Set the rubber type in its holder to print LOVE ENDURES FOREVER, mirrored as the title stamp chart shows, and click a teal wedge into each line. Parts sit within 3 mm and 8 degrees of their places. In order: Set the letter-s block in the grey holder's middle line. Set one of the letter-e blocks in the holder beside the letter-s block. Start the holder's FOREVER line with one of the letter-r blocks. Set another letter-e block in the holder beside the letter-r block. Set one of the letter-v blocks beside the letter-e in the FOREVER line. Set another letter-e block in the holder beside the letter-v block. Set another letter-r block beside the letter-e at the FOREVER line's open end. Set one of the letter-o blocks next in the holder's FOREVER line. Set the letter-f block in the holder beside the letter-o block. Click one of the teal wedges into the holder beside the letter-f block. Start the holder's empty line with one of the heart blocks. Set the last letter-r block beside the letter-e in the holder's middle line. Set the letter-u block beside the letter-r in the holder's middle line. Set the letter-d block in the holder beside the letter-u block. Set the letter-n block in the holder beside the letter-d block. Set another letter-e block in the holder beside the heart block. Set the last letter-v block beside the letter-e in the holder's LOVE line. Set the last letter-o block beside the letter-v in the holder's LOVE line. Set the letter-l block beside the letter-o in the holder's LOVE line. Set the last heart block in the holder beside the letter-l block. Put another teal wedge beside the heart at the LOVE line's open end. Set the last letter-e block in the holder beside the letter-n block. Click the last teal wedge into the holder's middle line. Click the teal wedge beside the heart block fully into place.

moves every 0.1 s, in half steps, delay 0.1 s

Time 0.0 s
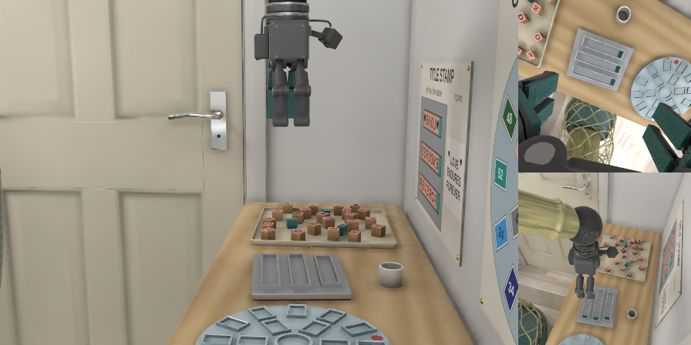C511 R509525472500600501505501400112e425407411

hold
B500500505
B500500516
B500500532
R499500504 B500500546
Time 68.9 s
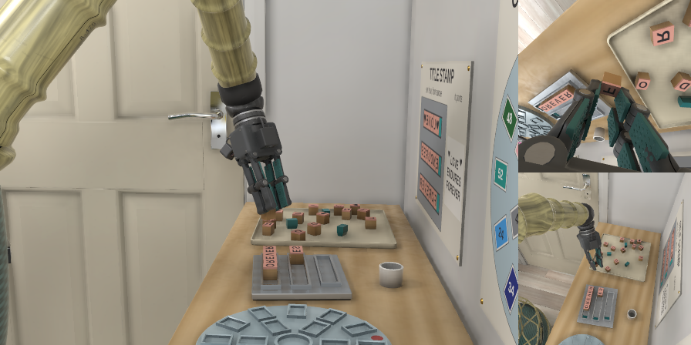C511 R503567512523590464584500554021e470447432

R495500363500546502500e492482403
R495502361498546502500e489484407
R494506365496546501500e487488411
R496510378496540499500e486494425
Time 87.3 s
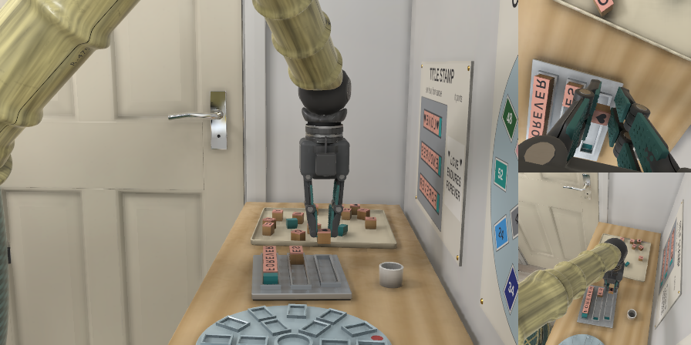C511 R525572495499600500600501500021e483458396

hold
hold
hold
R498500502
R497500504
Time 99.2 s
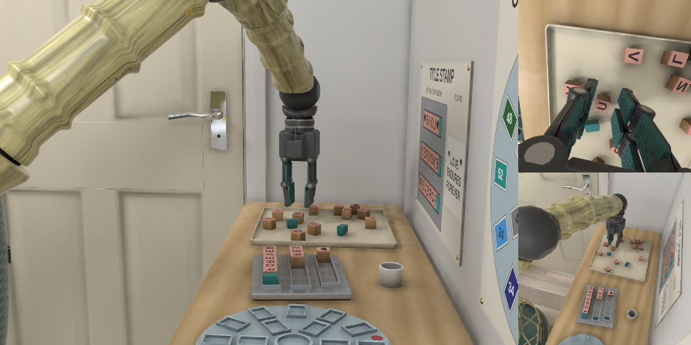C511 R519576565500600500596500473030e482469461

R500500498
hold
R500506498
R502514498
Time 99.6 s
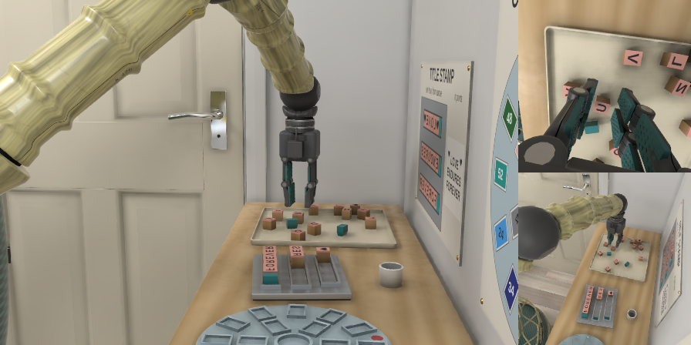C511 R519576565500600500596500473030e483469461

R502524498
R502526498
R500522498e508510501
R500514502e506508501
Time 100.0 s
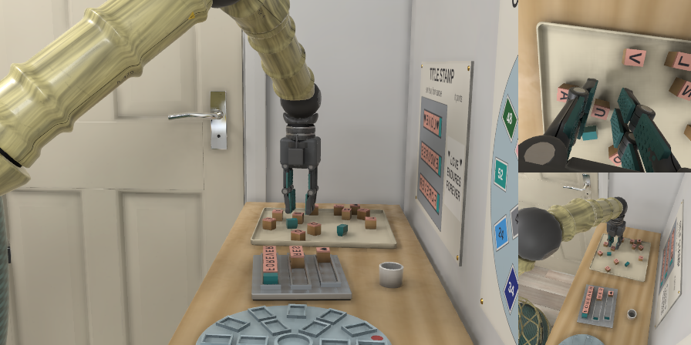C511 R519581564500600500596500473030e484471462

R500506502500500500489e502504500
hold
R498500500
R498500500500500500497
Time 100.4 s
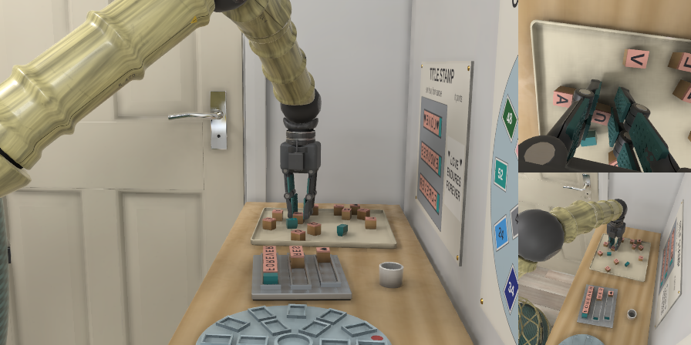C511 R519582564500600500596500473021e484471462

R500492500
R500480500500500500497
R500462500500502500497
R498448498500504500497
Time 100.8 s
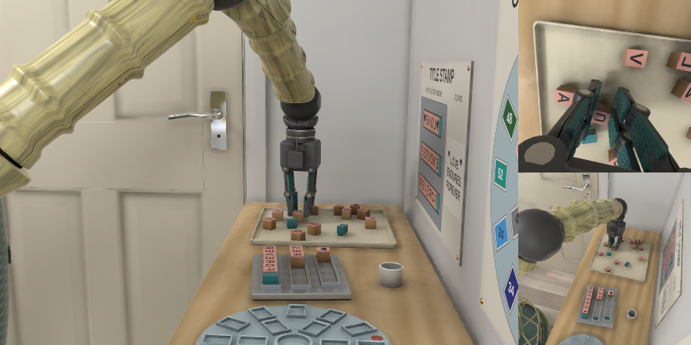C511 R519580564500600500596500473021e483470461

R498446488500512500497
R499456471500524500497e484468473
R497472455500540500500e479462466
R494488436500558500497e469454464
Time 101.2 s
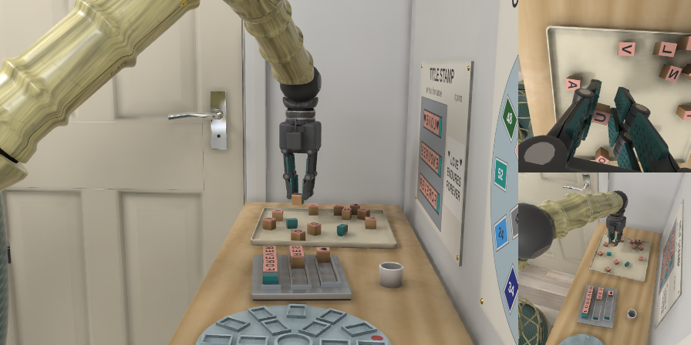C511 R519570560500600500592500460021e479462456

R491496419500576500500e458444462
R492498403500588500500e448438461
R493498395500594500500e441438464
R492498393498598500500e436442469
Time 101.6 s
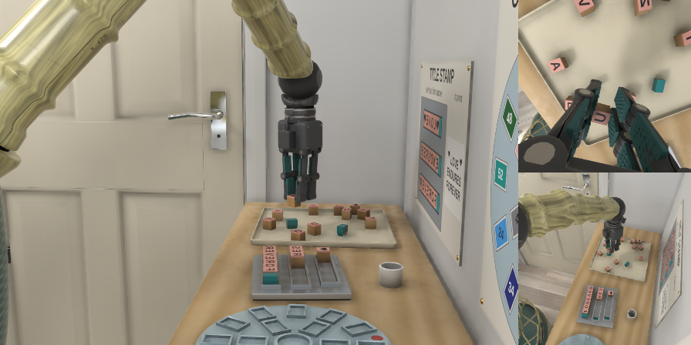C511 R518569542500600501554501416021e469450447

R490498393498598502500e431446476
R492498393498598502500e428450482
R492498393498596500500e429454488
R492498393498596500500e428458496
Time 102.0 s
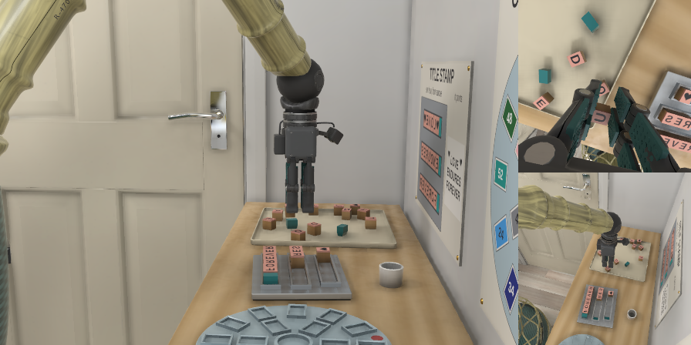C511 R516569519500600501484501401021e454439442

R492498393498598500500e429464502
R491500395498598502500
R491502397498596502500
R493504399498592500500
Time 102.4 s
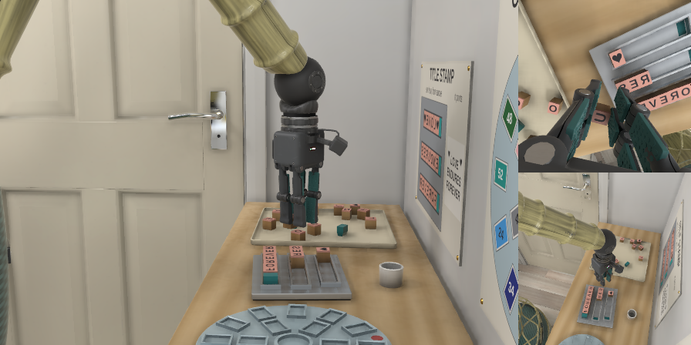C511 R515569496499600501422500437021e440432443

R493506412498580500500
R494510428498566500500
R496512449498548500500
R497510469498530500500e494500509
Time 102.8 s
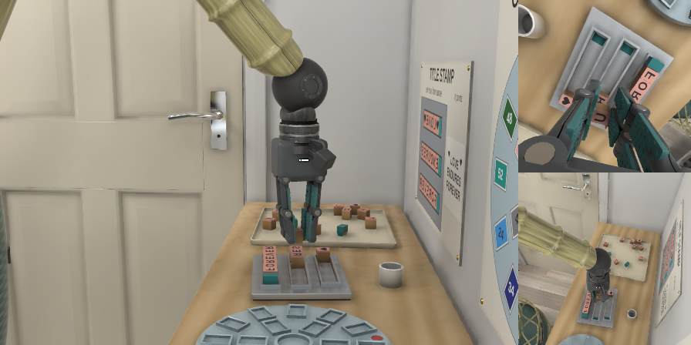C511 R514571478500600501401500489021e432430447

R499506484498516500497e500500502
R499502492500506500497e500500502
R500500500500500500497e499500504
R500498502498500500497e500500502
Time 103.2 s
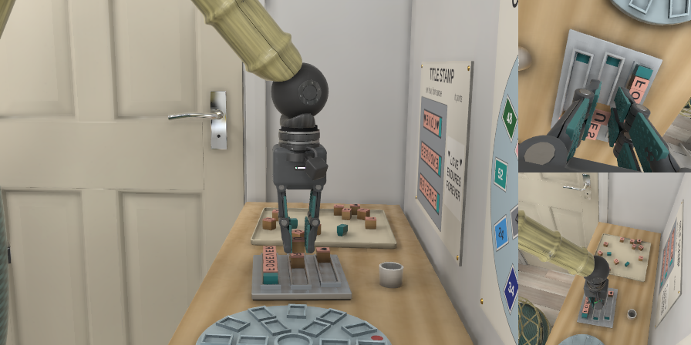C511 R513572474500600501400500499021e432430447

Re500502502
R500500500500500500500
R498500500502498500497
hold
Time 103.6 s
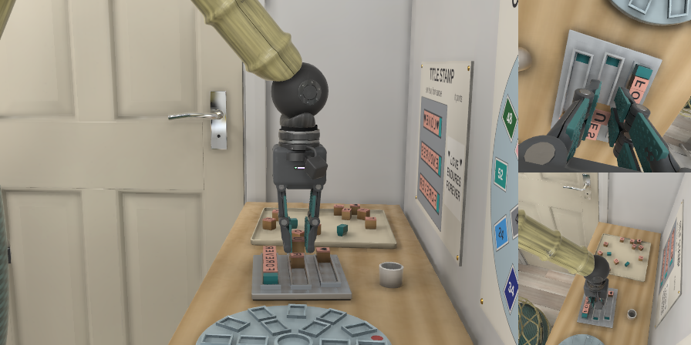C511 R513572475500600500400500499021e432430446

R500500500500500500500
R500500502500500500497
hold
hold
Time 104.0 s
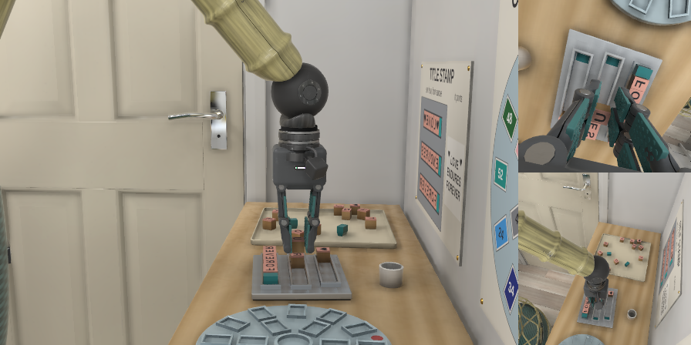C511 R513572475500600500400500499021e432430446

hold
hold
R500512500500502498500
R502526500502504498500
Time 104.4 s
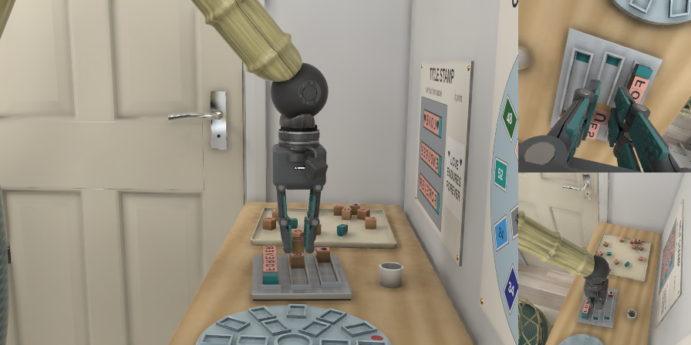C511 R513573475500600501400500499021e433430446

R502530502
R501526504
R499520506
R499516508
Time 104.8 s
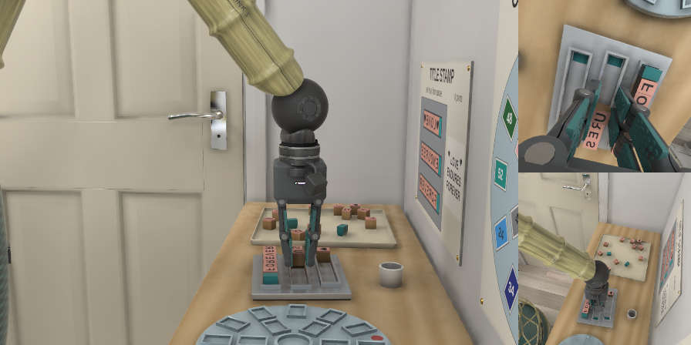C511 R514578475500600502400500500021e437432448

R499514506500500500497
R500512502
R500506502
hold
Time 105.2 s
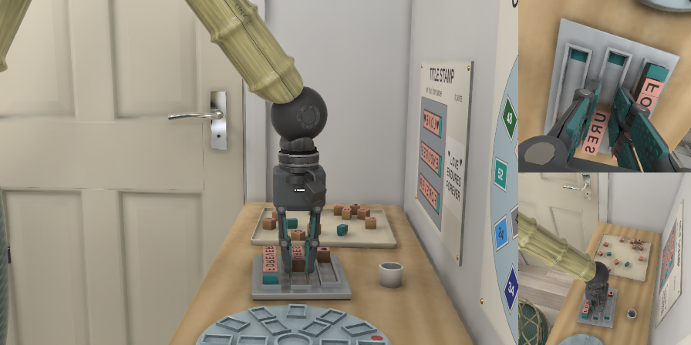C511 R514581476500600502400500501021e438433449

hold
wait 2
R500502502500500500509
hold
hold
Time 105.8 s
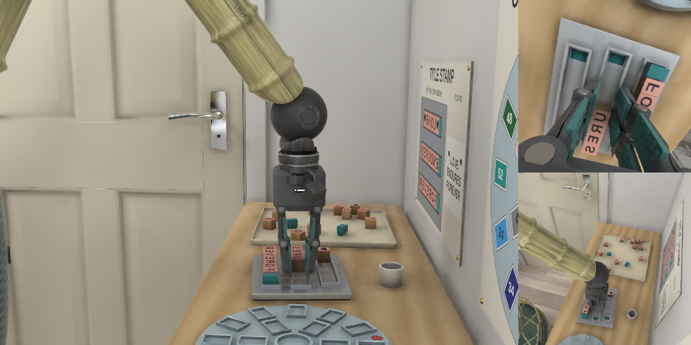C511 R514581476500600501400500500031e438433449

R500498500
R500492500
R500482500
R500472502500498500500
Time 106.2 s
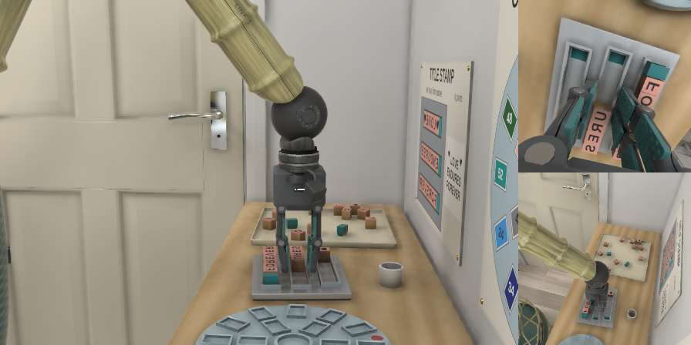C511 R514579476501600501400501500030e437433449

R499462504500494500500
R504460515500484500500
R507466532500468500500
R511478553500450500500
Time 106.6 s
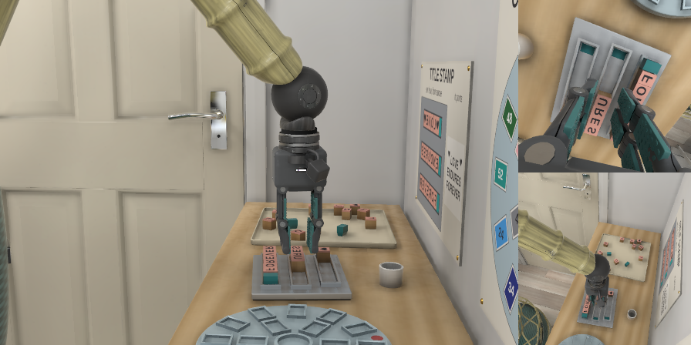C511 R514571480501600502401501488030e434431446

R516492572498432500500
R522500585498418500500e555518485
R523502595500408500500e570524481
R524500597500404500500e574530484
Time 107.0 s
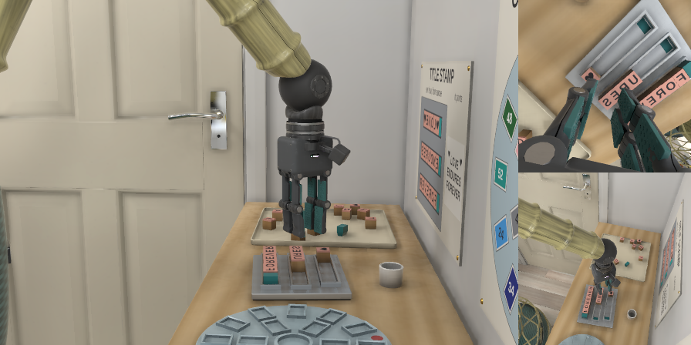C511 R518570497500600500424500435030e444434444

R522500601500402500500
R522502601500402500500
R524502599502402500500
R524504597502404500500
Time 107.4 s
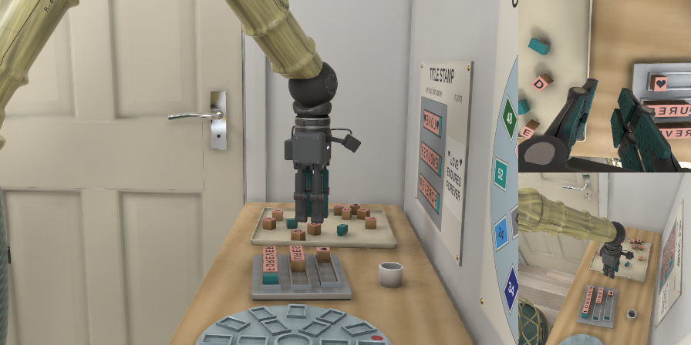C511 R523570519500600500488500401030e460443444

R523508595502408500500e575556511
R518516586500416500500e570558516
R516522572500430500500
R511522553502448500500
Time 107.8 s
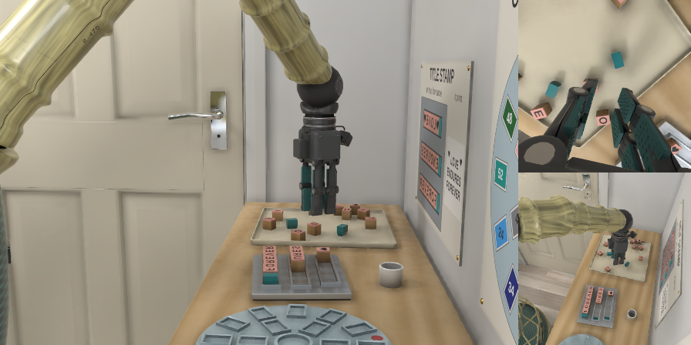C511 R527573537499600499548499412030e475455448

R507518534502468498500
R503510517502482498500
R499504508
hold
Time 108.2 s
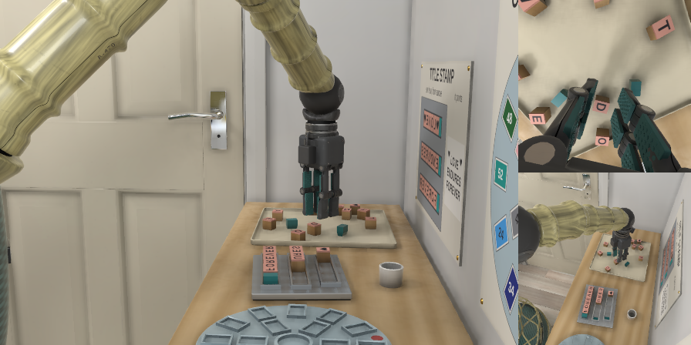C511 R528576542500600500562500422030e478459450

R498500500
hold
hold
R502510500500498500500
R502520500
